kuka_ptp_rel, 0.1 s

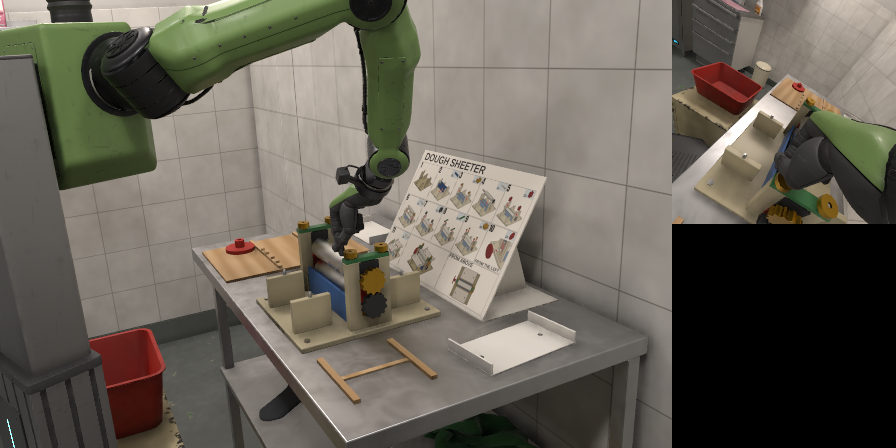R joints -51 123 116 20 69, 363 -257 170, -10 4 -99, 34 94 1, 0, tips 27 58 114, 17 53 123, 7 45 64, -10 43 56. Torso joints 826. Base. Camera -406 -982 533, 69 67 -28, 68 -73 -6

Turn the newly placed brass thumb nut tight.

PTP_REL {A1 0.08, A2 0.45, A3 0.72, A4 -0.72, A5 0.47}
GRIP(13.6)
SET_thumb({thumb_x -1.1, thumb_y -11.1, thumb_z 2.0})
SET_index({index_x -1.6, index_y 11.8, index_z 3.2})
SET_middle({middle_x -0.5, middle_y -0.5, middle_z 3.9})
SET_ring({ring_x 0.0, ring_y -0.3, ring_z 2.3})
SET_torso({t1 1.7})
